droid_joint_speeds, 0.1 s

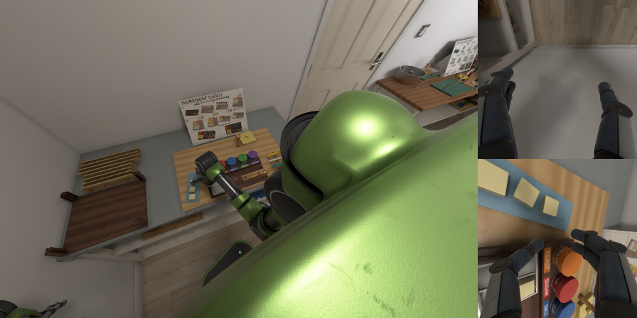R joints 0 -2 109 8 -109 11, 527 -204 86, 60 0 -80, 78 -19 59, 42, tips 0 -30 145, 12 29 147, -12 29 146. L joints 35 10 96 -39 -111 -75, 407 530 84, 11 8 -99, -86 50 -6, 126, tips 0 75 145, 12 -74 147, -12 -74 147. Torso joints 676. Base. Head -45 55. Camera 84 -50 871, 40 -40 -82, -70 -71 0

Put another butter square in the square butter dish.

[0.10, 0.05, -0.09, 0.77, 0.29, 1.19, 0.67, 0.000, 0.000, 0.000, 0.000, 0.000, 0.000, 0.000, 0.000, 0.000, 0.00, 0.00, 0.00, 0.00, 0.00, 0.00, 0.00, 0.000, 0.000, 0.000, 0.000, 0.000, 0.000, 0.000, 0.000, 0.000, 0.000, 0.000, 0.000, 0.00, 0.00, 0.00]
